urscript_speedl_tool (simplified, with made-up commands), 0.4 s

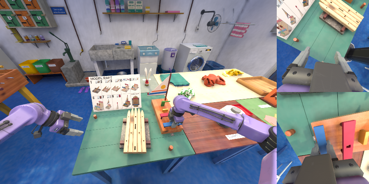R 236 576 353, 0 100 0, -13 0 99, 25. L -326 470 275, 48 85 24, 46 0 -89, 85. Base. Head -2 39. Camera 655, 0 63 77, 100 0 0

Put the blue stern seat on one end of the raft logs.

right: speedl(in_tool([0.002, -0.001, -0.039, 0.00, 0.00, 0.00]), a=5)
right: rq_move(254)
left: speedl(in_tool([0.000, 0.000, 0.000, 0.00, 0.00, 0.00]), a=5)
left: rq_move(25)
set_base([0.000, 0.000, 0.000])
set_head([0.00, 0.00])
